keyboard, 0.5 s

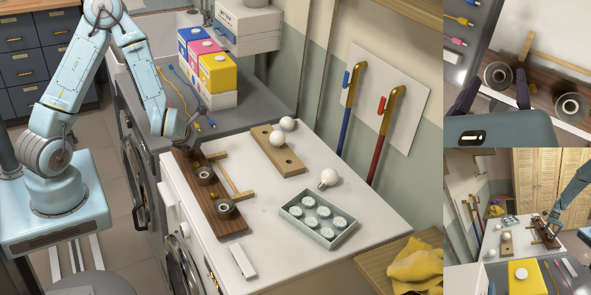R -81 789 1038, 39 77 51, 82 -3 -58, 65. Base. Camera 883, 0 61 79, 100 0 0

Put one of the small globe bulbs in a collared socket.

> d101 r10 s34 k1 e16 l20
